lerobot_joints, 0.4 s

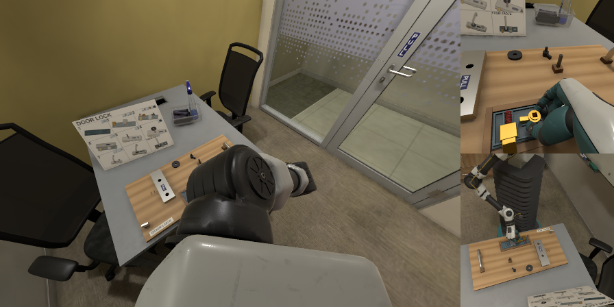R joints -45 30 99 -37 -36 141, 218 -437 40, 49 14 -86, 22 -97 -3, 7, tips 17 32 124, 16 64 125, 7 45 63, -10 43 56, -22 42 51. Torso joints 448. Base. Head -83 51. Camera -3 -81 796, 8 -63 -78, -99 -12 0
{"j1.pos": -45.0, "j2.pos": 29.6, "j3.pos": 98.8, "j4.pos": -36.7, "j5.pos": -36.4, "j6.pos": 140.5, "grip.pos": 8, "thumb_x.pos": 16.6, "thumb_y.pos": 32.0, "thumb_z.pos": 124.0, "index_x.pos": 15.5, "index_y.pos": 63.7, "index_z.pos": 125.4, "middle_x.pos": 6.7, "middle_y.pos": 44.8, "middle_z.pos": 62.6, "ring_x.pos": -10.1, "ring_y.pos": 42.6, "ring_z.pos": 55.7, "little_x.pos": -22.0, "little_y.pos": 41.8, "little_z.pos": 50.9, "t1.pos": 448.4, "forward.pos": 0.0, "left.pos": 0.0, "turn_left.pos": 0.0, "pan.pos": -83.2, "tilt.pos": 50.8}

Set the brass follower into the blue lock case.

{"j1.pos": -44.8, "j2.pos": 29.3, "j3.pos": 98.3, "j4.pos": -37.0, "j5.pos": -36.0, "j6.pos": 140.5, "grip.pos": 9, "thumb_x.pos": 16.5, "thumb_y.pos": 29.6, "thumb_z.pos": 124.0, "index_x.pos": 15.4, "index_y.pos": 65.8, "index_z.pos": 125.2, "middle_x.pos": 6.7, "middle_y.pos": 44.7, "middle_z.pos": 63.1, "ring_x.pos": -10.2, "ring_y.pos": 42.8, "ring_z.pos": 55.3, "little_x.pos": -21.6, "little_y.pos": 41.9, "little_z.pos": 51.1, "t1.pos": 448.4, "forward.pos": 0.0, "left.pos": 0.0, "turn_left.pos": 0.0, "pan.pos": -83.1, "tilt.pos": 50.8}
